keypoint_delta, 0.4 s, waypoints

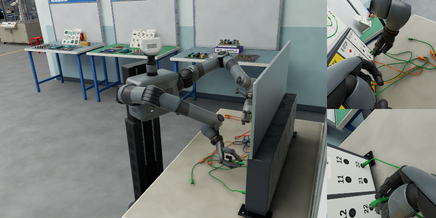R 310 803 1219, 89 27 -38, -45 70 -55, 0, tips 17 41 121, 25 62 125, 6 50 121, -14 43 56. L 407 738 1490, -6 100 -6, 32 8 94, 14, tips 18 -25 108, 26 -68 109, 6 -43 75, -13 -40 67. Base. Camera 921, -2 39 92, 100 6 0

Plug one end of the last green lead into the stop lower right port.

R506556492501501500501501500t504524488i498480493m500494496r500500500 L535493545513498521515503510t500500500i500500500m500500500r500500500
